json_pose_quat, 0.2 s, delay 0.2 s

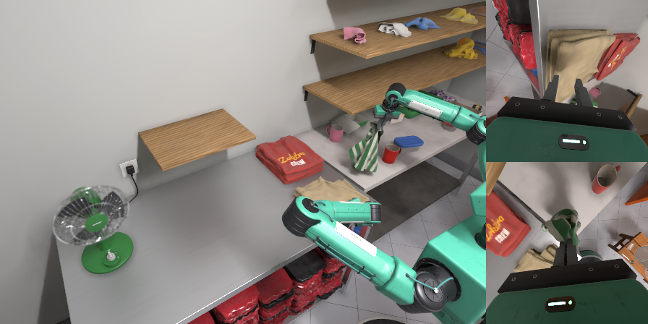R 729 -298 1187, 19 -13 -97, -57 -82 0, 3. L 506 74 972, 66 -24 -72, 74 4 67, 33. Base. Camera -94 935 1974, 69 -38 -61, -48 -88 1
{"right": {"position": [0.729, -0.298, 1.187], "rotation": [0.035, 0.948, -0.296, 0.111], "gripper": 0.003}, "left": {"position": [0.506, 0.074, 0.972], "rotation": [0.337, 0.672, 0.638, 0.169], "gripper": 0.033}, "base": [0.000, 0.000, 0.000]}

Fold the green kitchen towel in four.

{"right": {"position": [0.708, -0.289, 1.242], "rotation": [0.050, 0.917, -0.380, 0.110], "gripper": 0.000}, "left": {"position": [0.506, 0.075, 0.972]}}
